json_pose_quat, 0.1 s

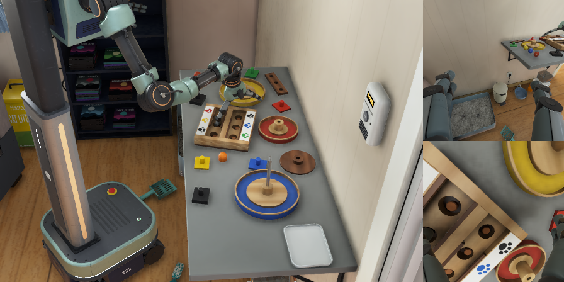R 468 -414 34, 21 -2 -98, 98 -7 21, 126, tips 0 -102 125, 12 99 131, -12 100 130. L 516 335 138, 61 -72 -34, -78 -62 -8, 126, tips 0 75 145, 12 -74 147, -12 -74 147. Base. Camera -654 -1602 1213, 50 60 -63, 77 -64 0
{"right": {"position": [0.468, -0.414, 0.034], "rotation": [0.077, 0.728, 0.677, 0.071], "gripper": 0.126, "thumb": [0.000, -0.102, 0.125], "index": [0.012, 0.099, 0.131], "middle": [-0.012, 0.100, 0.130]}, "left": {"position": [0.516, 0.335, 0.138], "rotation": [0.220, 0.727, -0.376, 0.531], "gripper": 0.126, "thumb": [0.000, 0.075, 0.145], "index": [0.012, -0.074, 0.147], "middle": [-0.012, -0.074, 0.147]}, "base": [0.000, 0.000, 0.000]}

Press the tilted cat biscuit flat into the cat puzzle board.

{"right": {"position": [0.466, -0.417, 0.032], "rotation": [0.080, 0.728, 0.677, 0.073], "index": [0.012, 0.102, 0.128], "middle": [-0.012, 0.102, 0.128]}, "left": {"rotation": [0.220, 0.726, -0.376, 0.532]}}
